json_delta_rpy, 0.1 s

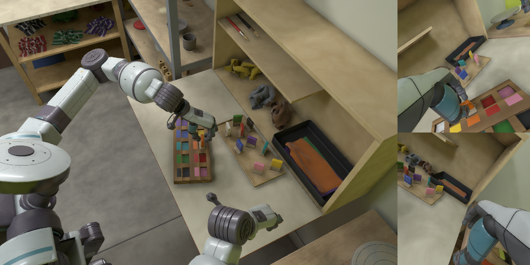R 714 -361 148, 0 0 -100, 100 0 0, 74, tips 21 10 153, 30 105 154, 5 106 155. L 742 67 86, 0 0 -100, -94 34 0, 13, tips 21 -43 152, 30 -76 154, 6 -78 154. Base. Camera 418 -595 1088, 26 55 -80, 90 -43 0

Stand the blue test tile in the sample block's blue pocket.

{"left": {"position": {"x": 3.0, "y": -2.0, "z": 7.8}, "middle": {"middle_x": 0.0, "middle_y": 1.1, "middle_z": 0.0}}}
